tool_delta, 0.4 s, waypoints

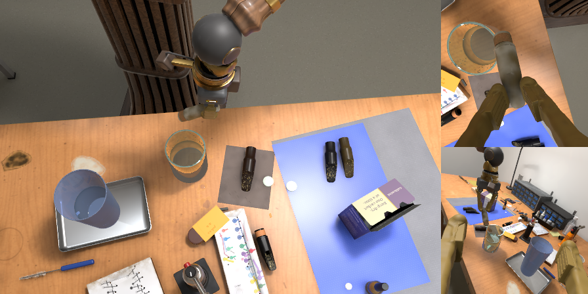R -412 517 489, 83 11 -54, -54 -5 -84, 100. L -29 693 356, -9 100 1, 4 -1 100, 15. Camera 1774, -1 93 36, 100 1 0

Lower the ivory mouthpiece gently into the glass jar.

R500500500500500500500 L533455489500462499494
